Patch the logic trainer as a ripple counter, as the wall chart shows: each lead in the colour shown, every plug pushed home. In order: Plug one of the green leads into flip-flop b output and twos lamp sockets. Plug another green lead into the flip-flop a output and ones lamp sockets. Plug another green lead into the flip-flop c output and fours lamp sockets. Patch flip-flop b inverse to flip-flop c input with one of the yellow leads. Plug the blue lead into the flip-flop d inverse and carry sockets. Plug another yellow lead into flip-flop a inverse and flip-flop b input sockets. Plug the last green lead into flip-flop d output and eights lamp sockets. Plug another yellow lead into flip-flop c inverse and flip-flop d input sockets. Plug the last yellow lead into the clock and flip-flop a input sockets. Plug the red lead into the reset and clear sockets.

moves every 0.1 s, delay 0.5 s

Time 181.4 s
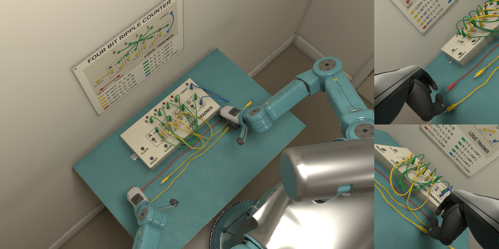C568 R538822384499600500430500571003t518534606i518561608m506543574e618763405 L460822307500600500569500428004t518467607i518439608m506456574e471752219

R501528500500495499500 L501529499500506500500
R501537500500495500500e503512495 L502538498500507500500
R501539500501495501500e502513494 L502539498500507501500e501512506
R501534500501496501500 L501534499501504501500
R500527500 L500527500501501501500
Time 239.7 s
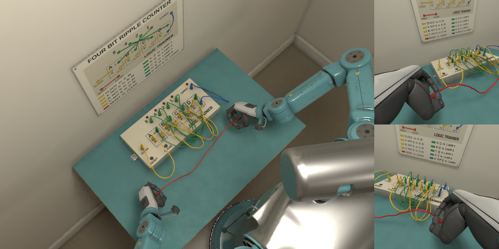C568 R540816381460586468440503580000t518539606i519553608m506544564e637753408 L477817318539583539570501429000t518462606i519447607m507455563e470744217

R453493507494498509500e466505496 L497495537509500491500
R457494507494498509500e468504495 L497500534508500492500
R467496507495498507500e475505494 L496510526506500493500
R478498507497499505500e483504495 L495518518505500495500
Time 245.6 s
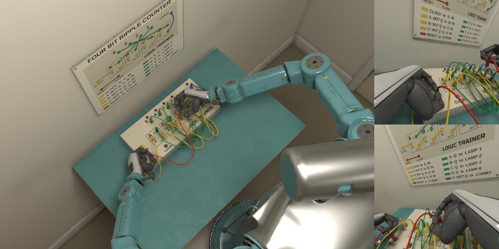C568 R492807388441557443431500572000t518539606i519553608m506544564e606758405 L467826352558564551569496428000t518462605i519447608m507455563e464755251

L501499501488500515500t500497500i500502500
L501500501488500515500t500495500i500505500
L501501500487500515500
L501500500487500515500i500505500e503492519
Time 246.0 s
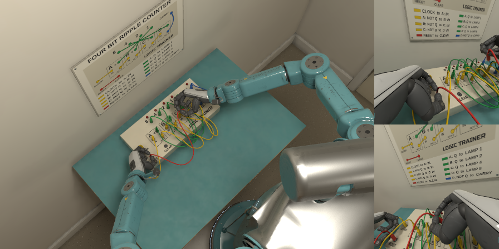C568 R492807388441557443431500572000t518539606i519553608m506544564e606758405 L467825352546578541569497428003t517467606i518440608m507457572e462746255

L501499501489500513500t500504500i501505500e503500514
L501500501493501508500i501505500e502504508
L501502500i501505500
L501507499i500505499
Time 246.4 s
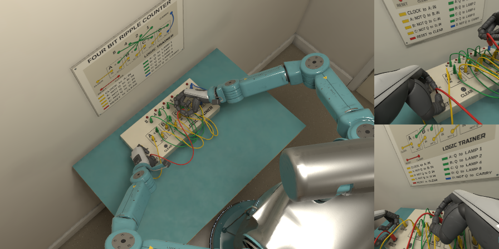C568 R492807388441557443431500572000t518539606i519553608m506544564e606758405 L466826351530591528570499428002t517465607i518440608m507456574e462739262

L501511499t500498499i500502499
L502514497t501495498i501503498m500500499
L503517496m500500497
L503519497
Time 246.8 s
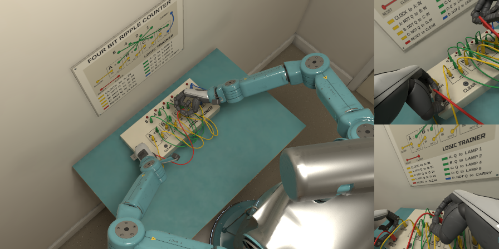C568 R492807388441557443431500572000t518539606i519553608m506544564e606758405 L466826351513598513569500428000t517466607i519446608m507456574e463738268

L504518497i500505499m500500497
L504518497
L503518497
hold
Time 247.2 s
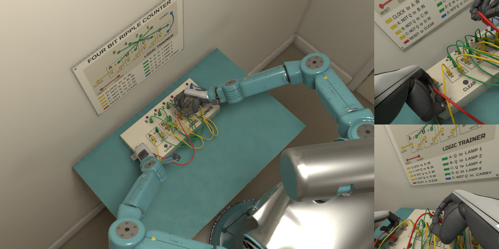C568 R492807388441557443431500572000t518539606i519553608m506544564e606758405 L466827351512598513569501428000t517466606i519446607m507456573e463740268

hold
L502509498499500499500t501498500i501505500
L500501500500500500500t501500501i500501501m499500502
L500499500501500500500t500501501i499496501
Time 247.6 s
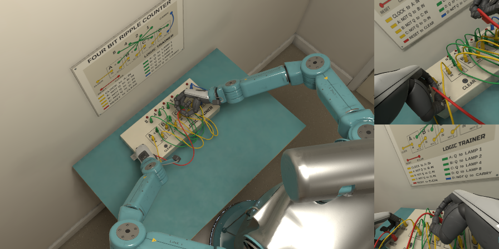C568 R492807388441557443431500572000t518539606i519553608m506544564e606758405 L466828351512598514569502428000t517465605i519444606m507456570e463741267

R499499498 L500496500t500502501i499494501m500500504
R493495489500502501500 L498487498i499494501m500500502
R486492477500505502500 L494477496501501499500i499496501m500500502
R479493466500508503500e487531484 L485473490503503495500i500499500e496484476
R475496461501510504500e480535477 L478476486504505492500m500500501e496486470
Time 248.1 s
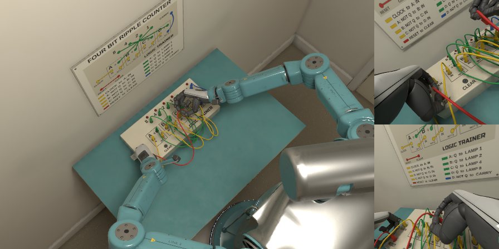C568 R492807388441557443431500572000t518539606i519553608m506544564e606758405 L466828351512598514569502427000t518465606i519445607m506456571e463741267

R476498463501510504500 L474491487505507491500e498493477
R479499467500508504500 L476507490505507490500e500495492
R484500474500507503500 L478512493505506492500e501492505
R491501486 L485506498504503497500e500499503
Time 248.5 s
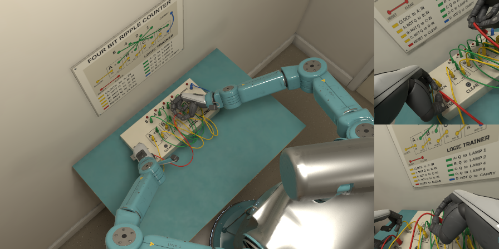C568 R488805382437556446434499575000t518539606i519553608m506544564e604762403 L464821349513598516568502427005t518467606i518438608m506456573e462738264

Le499511493
R500500500 Le499519487
Le500520487
L500500499e501520487
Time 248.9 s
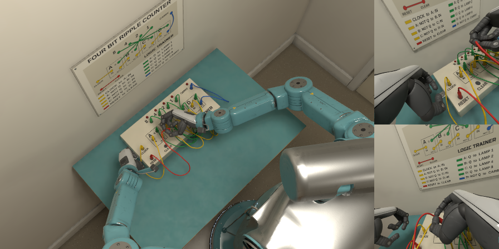C568 R478804366428553455445495583000t518539606i519553608m506544564e596775393 L454819344529594520561499421005t518467606i518439608m506456574e462734255

Le502521488
Le503521489
Le503520491
Le504520492
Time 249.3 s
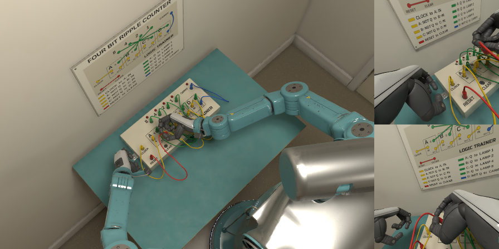C568 R476804364426552457447494584000t518539606i519553608m506544564e593778390 L452820344530593522560500420005t518467606i518439608m506456574e461737253

Le504520494
Le505520494
Le506521494
Le507521495
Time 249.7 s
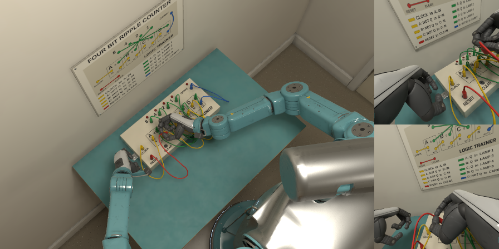C568 R477804364426552457447494584000t518539606i519553608m506544564e593778390 L452820344530593522560500420005t518467606i518439608m506456574e462746248

Le507521497
Le508521498
R498502496500501500500 L495503499501501498500t500504500i499496500e508519499
R491509486500503501500 L481512494504504493500t499509501i498491500e506514503
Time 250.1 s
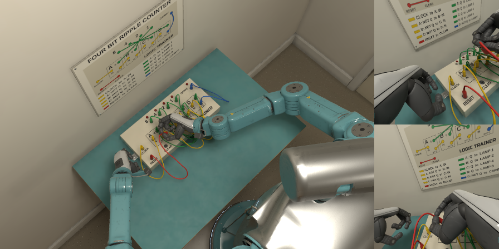C568 R477804364427552457447494584000t518539606i519553608m506544564e593778390 L452820344530593522560500420005t518467606i518439608m506456574e465756244

R487517480500505502500 L469519490506507489500t499514500i498486499
R490525485 L464519489507507490500t498514504i498484505
R497528494 L470516491507507492500t497516511i498483513
R500523500 L479512494505505494500t499515516i499485517
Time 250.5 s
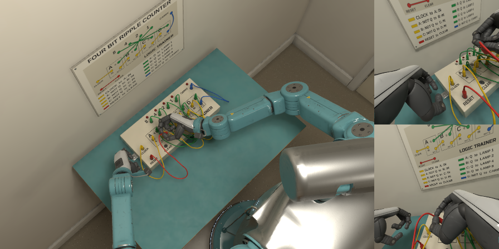C568 R476804364426552457447494584000t518539606i519553608m506544564e593778390 L452820344530593522559500420005t518467606i518438608m506456574e467763243

R500515500 L487508496503503496500i500491511
R500507500 Lt502505506
R501503500500501500500
Lt501502501
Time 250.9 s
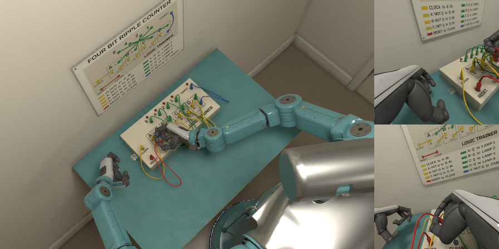C568 R472812358424551461451494587000t518539606i519553608m506544564e589784381 L440827340545585527552499415028t516482609i516422611m506456574e470769248

hold
Lt498502500
hold
Lt499500500
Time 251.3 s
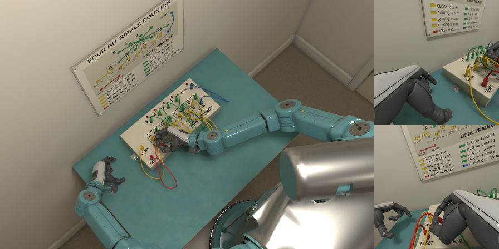C568 R472818358424551461451493587000t518539606i519553608m506544564e590788378 L435829338551581528548500412047t516495624i515409625m506456574e471772257

hold
hold
hold
hold
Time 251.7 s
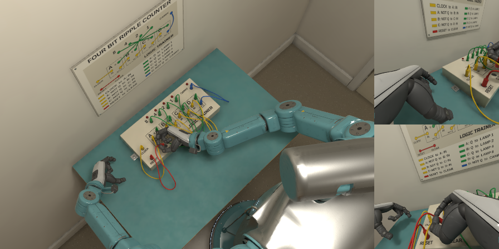C568 R473818358423551461452494587000t518539606i519553608m506544564e590788377 L435829338550582528548500412049t516497624i515409625m506456574e471772256

hold
R499508498503504504500e500511487
R498517496505508508500e501521472
R500517496503507506500
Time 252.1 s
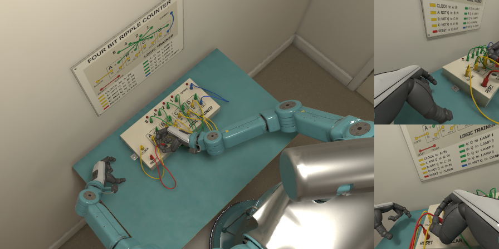C568 R473818358423551461452494587000t518539606i519553608m506544564e590788377 L435829338550582528548500413049t515497624i515409625m506456574e471772256

R501511499
R501508502
R501507502500500500500
hold
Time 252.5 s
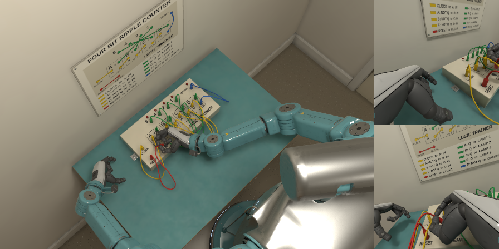C568 R472820358420549465455489589000t518539606i519553608m506544564e590790375 L435830338550582528548500413049t515497624i515409625m506456574e471772256

hold
R501500502
R503499504498500499500
R505497506497500497500
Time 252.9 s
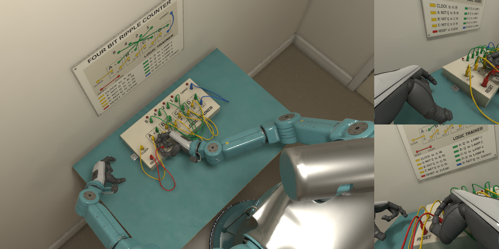C568 R472825358417546470460486590000t518539606i519553608m506544564e591795369 L435829338550582528548500413049t515497624i515409625m506456574e471772256

R507495507497500494500
R509496508497501492500
R509498508497501492500
R507501507497500494500
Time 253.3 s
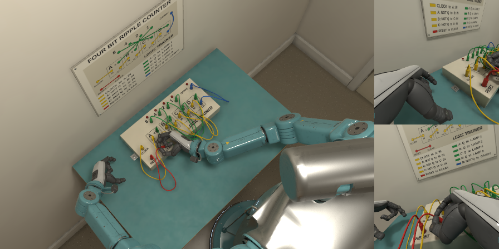C568 R473825358417547470460487590000t518539606i519554608m506544564e591795369 L435829338550582528548500413049t515497624i515409625m506456574e471772256

R505504505499500496500
R504507504501500492500
R504509503503500488500e492489509
R503508502503500491500e493491506
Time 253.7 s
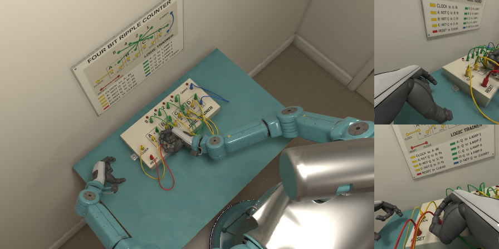C568 R476823361422553468459495591000t518539606i519554609m506544564e593792375 L435829338550582528548500413049t515497624i515409625m506456574e471772256

L499500500
hold
hold
hold
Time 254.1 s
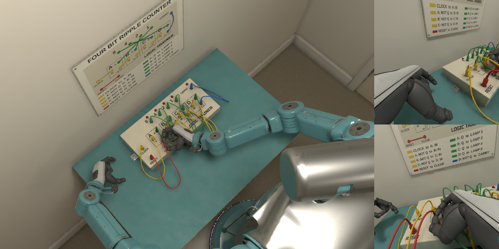C568 R478825363428561468459499591000t518538606i519554608m506544564e591788378 L435829338550582528548500413049t515497624i515409625m506456574e471772256

hold
hold
hold
hold
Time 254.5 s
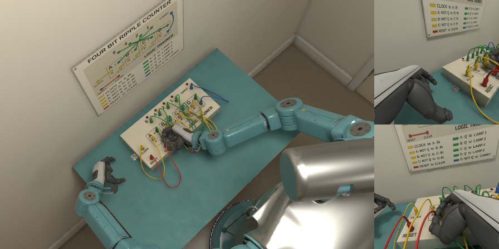C568 R478825363430564469459499591000t518538606i519554608m506544564e590787379 L435829338550582528548500413049t515497624i515409625m506456574e471772256

hold
R501502500t500506497 L508496493497498504500
R500499500501499499500t500501499i500499498m500500504 L517491486494496509500
R499497500503498495500t499496500i499505499m500501507 L526487480491494512500
R499496501505496489500t500494501i499507499m500501508 L532485478490494512500
R499496501506494486500t500494501i499507500m500499507 L534484478491494512500
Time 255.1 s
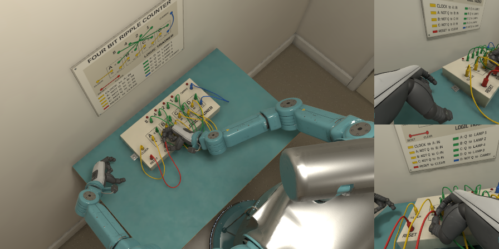C568 R478825363430564469459499591000t518538606i519554608m506544564e590787379 L435829338550582528548500413049t515497624i515409625m506456574e471772256

R499498501507494486500t500497501i499506501 L534484477491493513500
R499499500507495486500t500499500e483481504 L534484477490493513500
R499499499507495486500 L534484477490493513500
R499499500508494486500 L531484479491493513500
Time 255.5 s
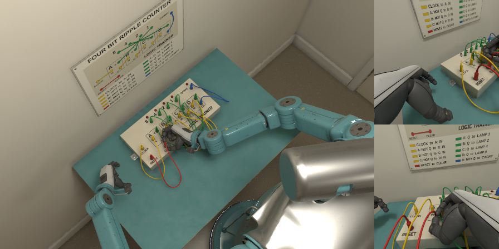C568 R478825363434569469457499590000t518536606i519557607m506545569e589786380 L443826331536591522554498416049t515497624i515409625m506456574e470767241

R499499500508494487500t500503500i500498500 L528485481492494511500
R499500500508495487500t500505500i501495500 L521489485494496508500
R499501499509494487500 L514493490496498505500
R499501500509494487500i501495500e482484492 L507497495498499502500
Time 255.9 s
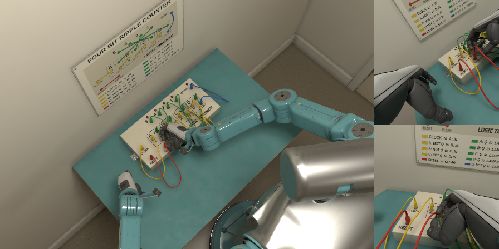C568 R479825363453584473449499586006t518532607i518563608m506543574e583778382 L457819321516598510563498422049t515497624i515409625m506456574e470758226

R499500500508495488500i500495500
R499499500505497492500i500495500
R500501500502499497500t500501500i501495500
R501507500t500498499i500499499
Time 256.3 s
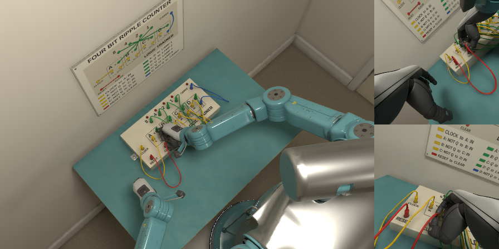C568 R479825364472594481442499581001t518535607i518560608m506543574e576772381 L467814313501600501569500428049t515497624i515409625m506456574e471757222

R501513499t500502498i500496498m500500499
R501516498t501506497i501493497m500500497
R503518497t501505499i501495499
R503521497m500500497
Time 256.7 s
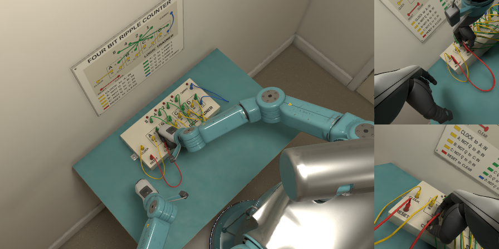C568 R479825364487599489437500578000t518537607i519555608m506543574e569766378 L468813312500600500570500428049t515497624i515409625m506456574e471757222

R503523497m500500497
hold
hold
hold
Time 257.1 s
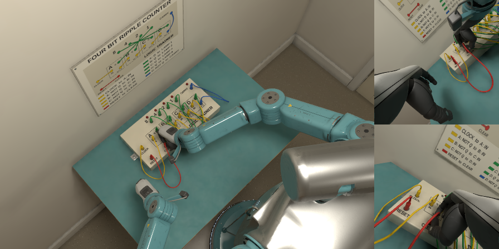C568 R479827364486598490437499578000t517535606i519555607m506543572e569767377 L468813312500600500570500428049t515497624i515409625m506456574e471757223

L498501501
L497501501
L497501501
L497501501
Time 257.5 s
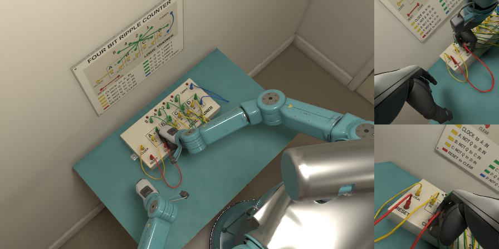C568 R480828364485598490437498578000t517535605i519556606m507543569e570768376 L468813312500600500569500428049t515497624i515409625m506456574e471757223

hold
hold
R501509498500500499500 L500501499
R500501499500500500500t501503500i500497500m500500501 L501501498
R499498499t500500501i499502501m500500504
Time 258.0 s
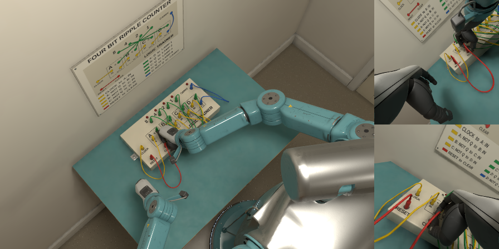C568 R480828364485598490437499578000t517535605i519556606m507543569e570768377 L468813312500600500570500428049t515497624i515409625m506456574e471757223

R500495500t500498500i499506500m500500505
R502485502m500500504e501491508
R507476505501500500500e504486514
R517470511502499499500
R527470515501499498500t500497500i499503500
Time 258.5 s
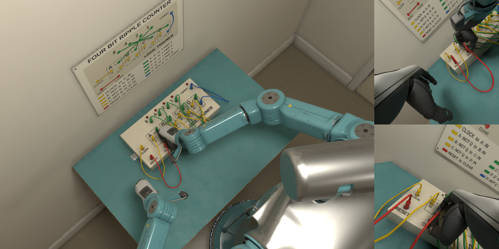C568 R480828364485598490437499578000t517535606i519555607m507543569e570768377 L468814312500600500569500428049t515497624i515409625m506456574e471757222

R538481519501499497500t500491500i499508500
R545494521502498497500t499487501i498513500e536495531
R548500522502498497500t498483505i497516503e540496529
R549500522501499497500t497484510i498517511e542496526
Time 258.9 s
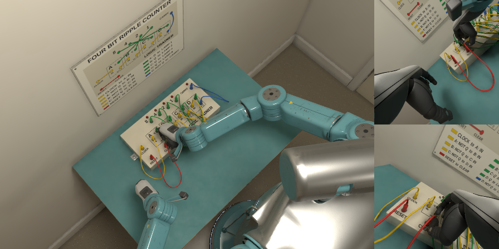C568 R482820366485598491437498577003t517534606i518561607m507543574e572764383 L468813312500600500570500428049t515497624i515409625m506456574e471757222

R549500522501499497500t498485515i499515517e543495522
R549501522502499497500t500488513e545494519
R549501522502498497500t502493508i501504506e546493516
R548501521501498496500i500502502e547492513
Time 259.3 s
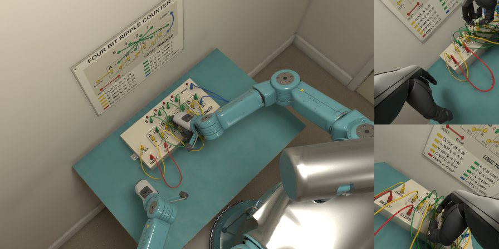C568 R496813373488599493435498576015t517526606i517568607m507543574e582761393 L468814312500600500569500428049t515497624i515409625m506456574e471757222

R548500522501499497500t501499501e548492509
R548500522502499497500t499500500e550489507
R548500521502499497500e551488503
R547500521501499497500e551487499
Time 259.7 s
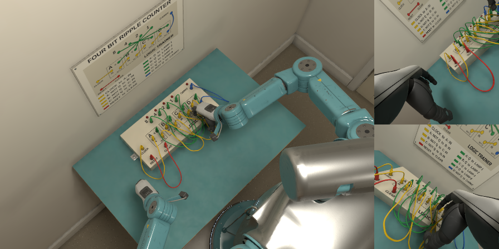C568 R517813383492600495434498575045t515506622i515589624m507543574e601759403 L468813312500600500569500428049t515497624i515409625m506456574e471757222

R544500519501499498500e548488495
R538500517501499498500e542489493
R528500513e530491493
R518501508e519493495
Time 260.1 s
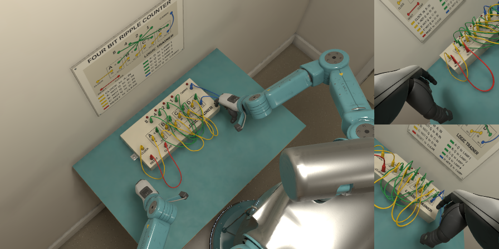C568 R538813393496600498432499573049t516503625i515591626m507543574e623756408 L468814312500600500569500428049t515497624i515409625m506456574e471757222

R509501504500500499500
hold
hold
hold
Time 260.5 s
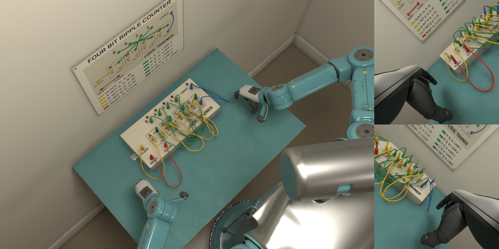C568 R557813401499600500431499572049t515503624i515591626m507543574e643750407 L468813312500600500569500428049t515497624i515409625m506456574e471757222

hold
hold
hold
L502499500
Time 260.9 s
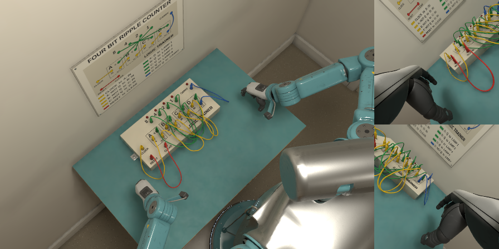C568 R562813404500600500431500572049t515503624i515591626m507543574e649748406 L468814312500600500570500428049t515497624i515409625m506456574e471757222

hold
hold
hold
hold
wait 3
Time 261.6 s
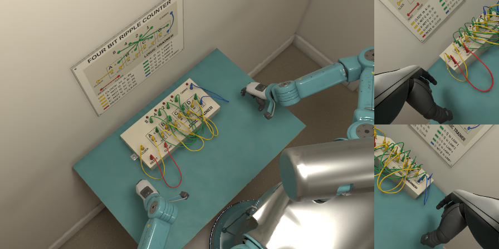C568 R562813404500600500431500572049t515503624i515591626m507543574e648748406 L468813312500600500569500428049t515497624i515409625m506456574e471757222

hold
hold
hold
hold
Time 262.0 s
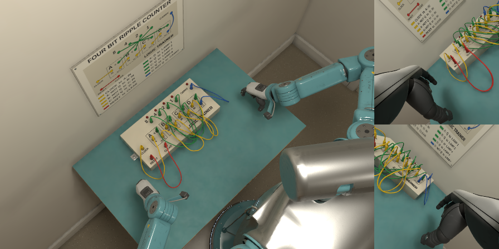C568 R562813404500600500431500572049t515503624i515591626m507543574e648748406 L468813312500600500569500428049t515497624i515409625m506456574e471757222

hold
hold
hold
hold
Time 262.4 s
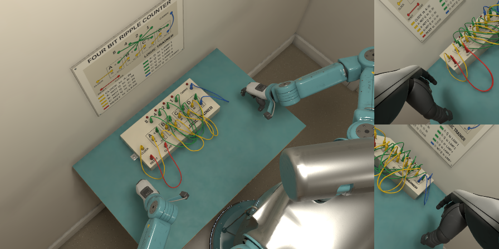C568 R562813404500600500431500572049t515503624i515591626m507543574e648748406 L468813312500600500569500428049t515497624i515409625m506456574e471757222

done
